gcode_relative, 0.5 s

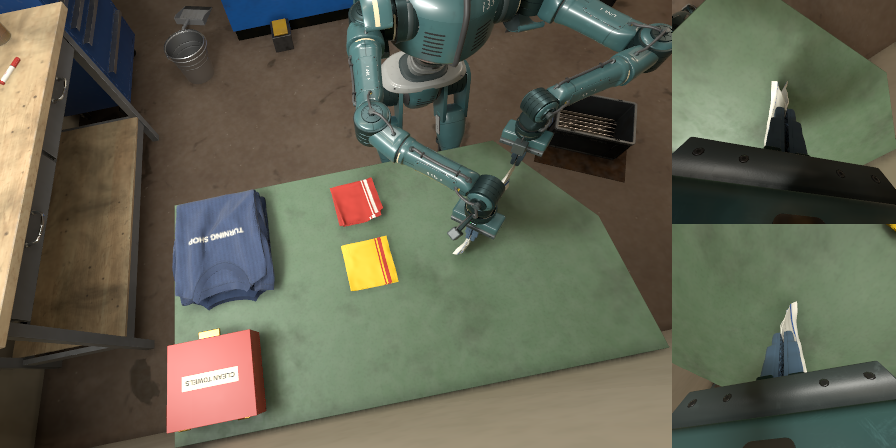R 608 -60 966, 11 10 -99, -71 -69 -15, 3. L 416 132 969, 11 11 -99, 71 69 15, 2. Base. Camera 875 -401 1843, -39 -1 -92, 17 98 -8

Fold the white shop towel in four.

T1 G91 G1 X-28.4 Y-29.2 Z-41.5 A1.2 B-1.5 C0.0 S5.8
T2 G91 G1 X-29.8 Y-28.8 Z-43.4 A1.6 B-1.7 C0.2 S0.0
